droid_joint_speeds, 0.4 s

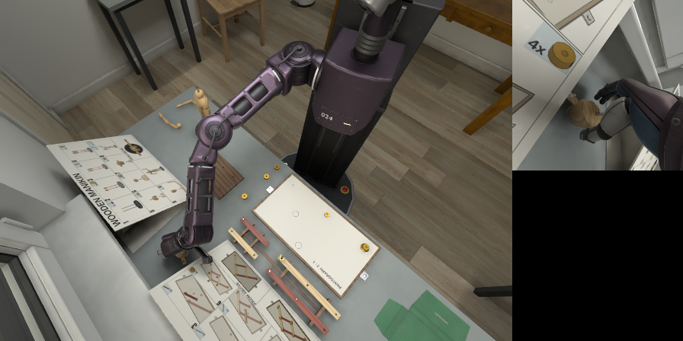R joints 83 25 -116 51 60 -65 78, 641 -288 777, -16 -20 -97, 77 -64 0, 58, tips 13 4 105, 20 74 105, 5 75 106, -9 34 55, -18 32 50. Torso joints 597. Base. Camera 651 17 1606, -40 -23 -89, -46 89 -2

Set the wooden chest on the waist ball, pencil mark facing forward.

[-0.06, -0.03, 0.01, -0.07, -0.01, 0.04, -0.01, 0.27, 0.000, 0.000, 0.000, 0.000, 0.000, 0.000, 0.000, 0.000, 0.000, 0.000, 0.000, 0.000, 0.000, 0.000, 0.000, 0.000, 0.000, 0.000, 0.000]
